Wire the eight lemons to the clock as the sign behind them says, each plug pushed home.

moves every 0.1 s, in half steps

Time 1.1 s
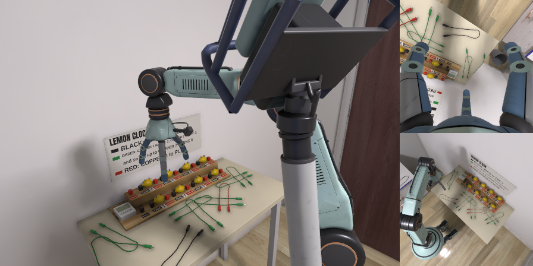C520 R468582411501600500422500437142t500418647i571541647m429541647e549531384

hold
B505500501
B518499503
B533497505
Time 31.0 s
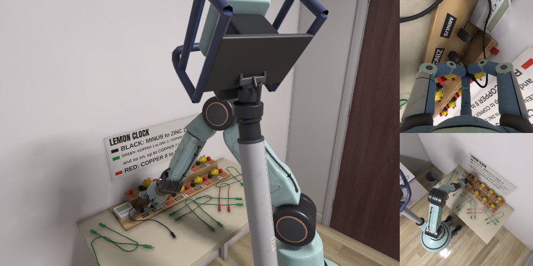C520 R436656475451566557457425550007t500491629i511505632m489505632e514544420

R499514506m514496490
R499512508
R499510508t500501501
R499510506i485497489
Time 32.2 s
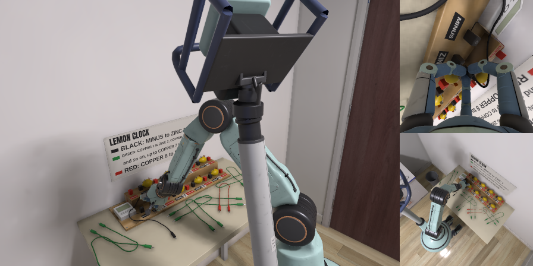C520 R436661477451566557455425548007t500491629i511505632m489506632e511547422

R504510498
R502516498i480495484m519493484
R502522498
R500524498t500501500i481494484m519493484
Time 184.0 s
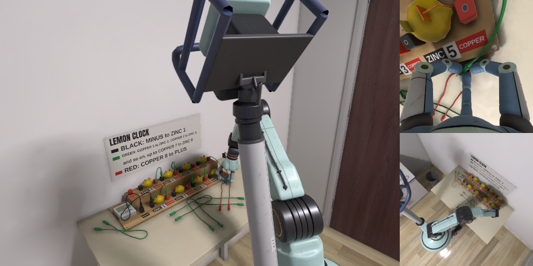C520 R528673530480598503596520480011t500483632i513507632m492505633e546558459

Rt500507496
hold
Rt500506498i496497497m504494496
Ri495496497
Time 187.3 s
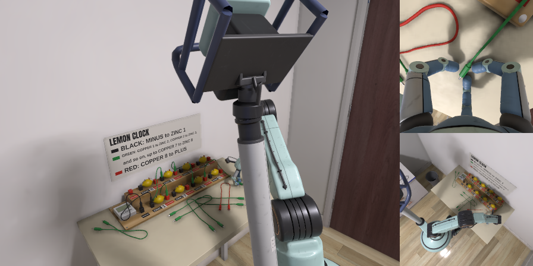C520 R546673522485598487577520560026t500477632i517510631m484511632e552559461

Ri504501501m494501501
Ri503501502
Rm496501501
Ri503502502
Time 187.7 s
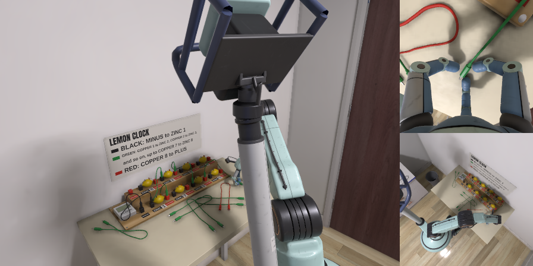C520 R546673522485598487577520560029t500478632i519510632m479511632e552559461

hold
hold
R500484500500498500500m499501502
R498468500500492500500m500501502
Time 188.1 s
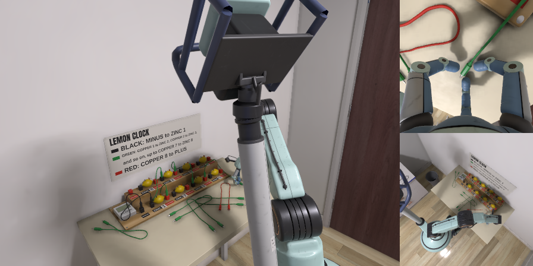C520 R546671522485598487577520561031t500478632i521512633m478512633e552558460

R498466502496470498500i499500500m502500500
R496476504494446499500i498499499
R493482507490426497500m502499499
R491484507486416498500
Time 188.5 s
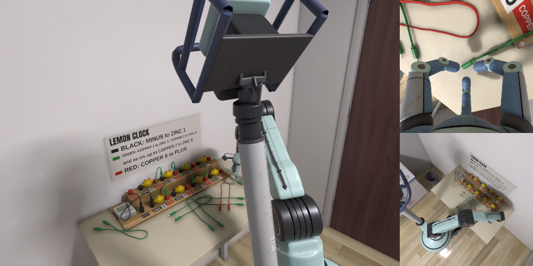C520 R546666522492597479550522583029t500478632i520511633m480512633e551560461

R491486509484414498500
R489490511480414498500
R487494514476416499500
R486498516473418497500
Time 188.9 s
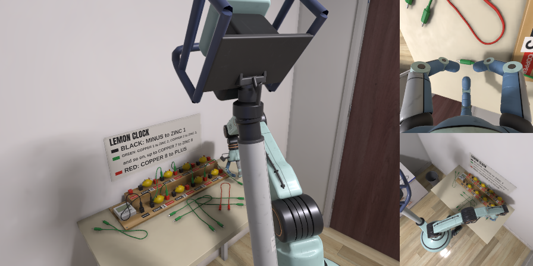C520 R544663524511593465492536593029t500478632i519511633m481511633e545569467

R487502514475428497500
R487506512476440499500
R489508511480452500500
R491508511484464500500
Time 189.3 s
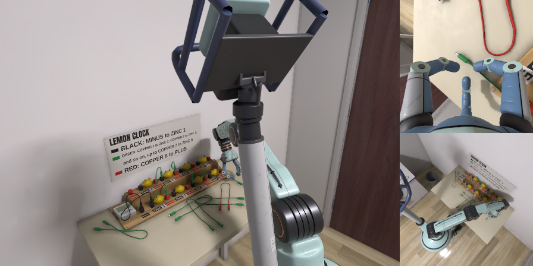C520 R542664527531586459450552570029t500478632i519511633m481511633e539581472

R495506507490480499500
hold
hold
hold
hold
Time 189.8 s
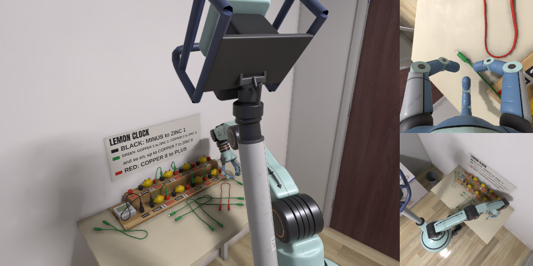C520 R541664528534584458446554565029t500478632i519511633m481511633e538585473

R511504487
R521510475500502500500
R527518469
R523524471500502500500
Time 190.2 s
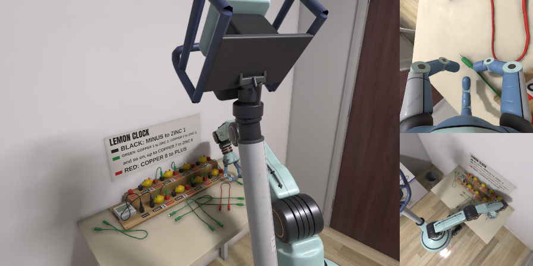C520 R545667523534584458447554565029t500478632i519511633m481511633e539580472

R516528480
R509526491
R504522498
R500516500
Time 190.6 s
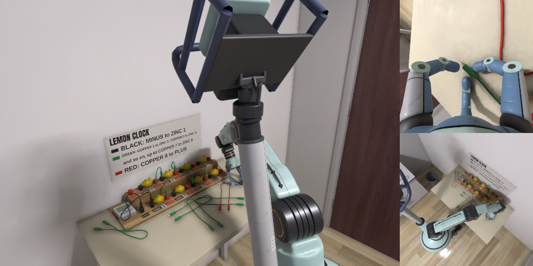C520 R547672521534584458447554566028t500478632i519510632m481510632e540579471

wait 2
R502510498i500503502m500503502
Ri500504502m500504502
Rt500504501i496501502m504501502
Ri496500501m504500501
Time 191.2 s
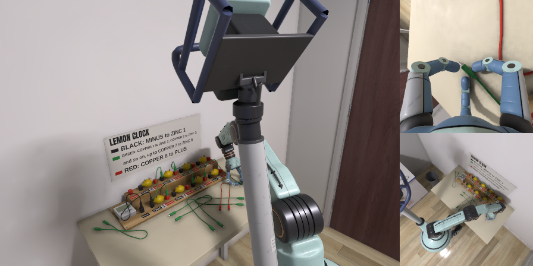C520 R547672521533585458447553566026t500478632i519508632m481509632e540579471

Rt500505500i496500501m504500501
Rt500504500i496500501m505500501
Rt500504500i496500501m505500501
Rt500504500i495500501m505500501
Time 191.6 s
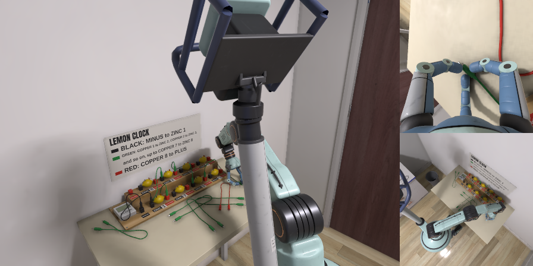C520 R547672521533585458447553566017t500484633i515506632m485506632e540579471

Rt500499500i495500500m505499500
R500508500500500498500i495499500m505499500
Ri499502500m505499500
R502508498t500503498i495500497m504500497
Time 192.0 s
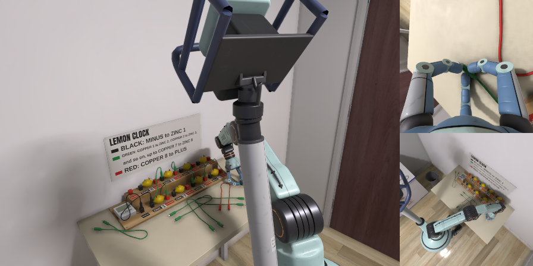C520 R547672521534585458447553566012t500483632i512504633m489504633e540579471

Rt500504498m504500497
Rt500504498
Ri494500498m505499497
Rt500502500i493499497m506499496
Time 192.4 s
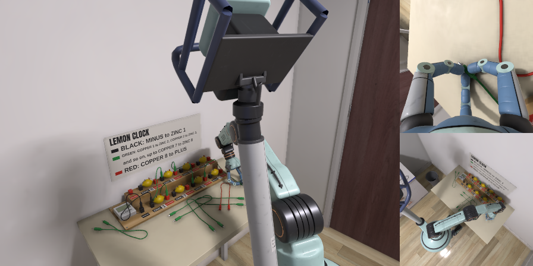C520 R547672521533585458447553566009t500487630i512504632m489504632e540579471

Ri492499496m507498495
Rt500502500i492498495
Ri491498494m509497494
hold
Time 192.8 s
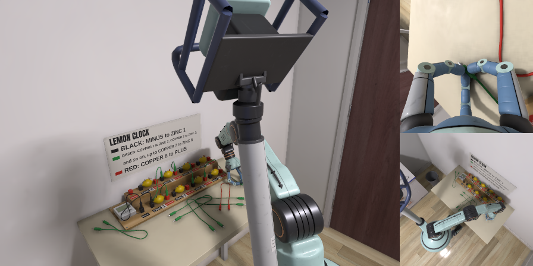C520 R547672521533584458447554566008t500488629i512504632m489504632e540579471

R500498500t500502500i489498493m510497492
R498480500
R494456505502500504500t500502500i488497492m512496491
R489436507508498513500t500502500i487496491m513496490
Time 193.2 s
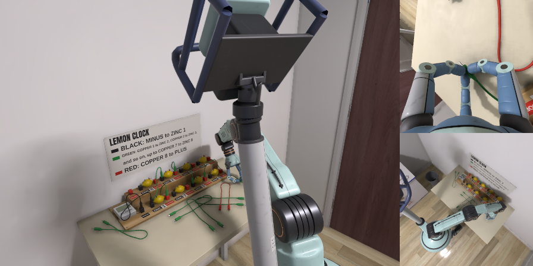C520 R546666521532586459446551567007t500489629i512504632m489504632e540577470

R477422513515496528500i486496490
R462412520523494546500m514496489
R451410530531492555500
R445420532535490558500t500501501
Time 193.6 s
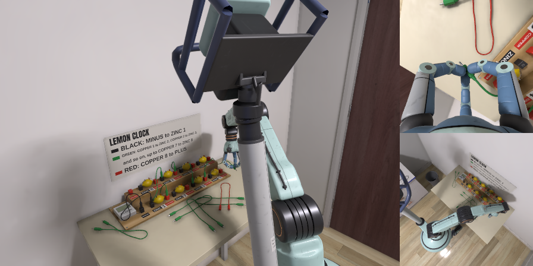C520 R537648527502597478431517570007t500490629i512504632m489504632e545561461

R440428535539488560500
R436430538545488557500m515496489
R430434540549492555500
R420444543552494550500t500500502
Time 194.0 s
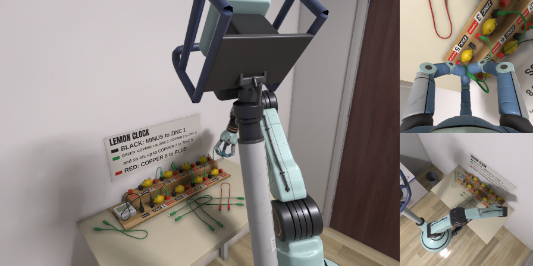C520 R521634536462592509429465561007t500490629i512504632m489504632e549548450

R411454551553496544500
R406468555551498536500
R404490555546500529500
R409518553535504520500i485497489m515497488
